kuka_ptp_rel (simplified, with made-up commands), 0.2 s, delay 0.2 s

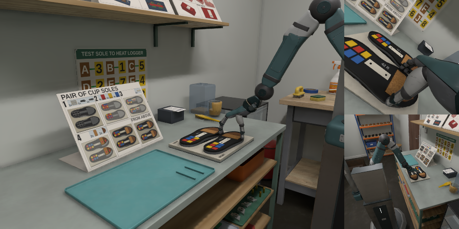R joints 80 25 131 -15 10, 161 -465 44, 11 -2 -99, 3 -100 2, 89, tips 15 -5 124, 24 99 125, 7 98 125. Torso joints 630. Base. Camera 1167 60 422, -73 -64 -25, -66 75 0

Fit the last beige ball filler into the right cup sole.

PTP_REL {A1 0.16, A2 -1.38, A3 0.47, A4 0.89, A5 -0.12}
GRIP(88.2)
